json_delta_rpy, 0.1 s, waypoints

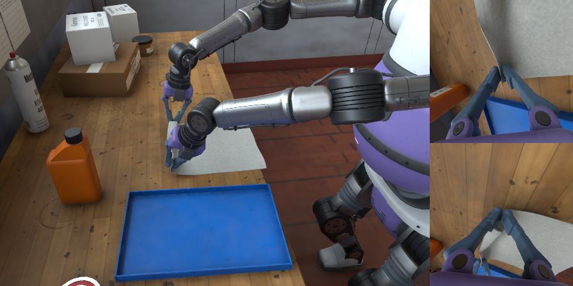R 702 -224 35, 20 8 -98, -98 0 -20, 2. L 717 -9 38, 42 -31 -86, -90 0 -44, 1. Camera 709 722 645, -12 -79 -60, -99 15 0

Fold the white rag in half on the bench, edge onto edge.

{"right": {"position": {"x": 8.8, "y": -0.1, "z": -14.1}, "rotation": {"roll": -0.5, "pitch": -0.4, "yaw": 0.0}}, "left": {"position": {"x": 9.1, "y": -0.2, "z": -13.6}, "rotation": {"roll": 0.4, "pitch": -2.2, "yaw": 0.3}, "grip": 0.00}}
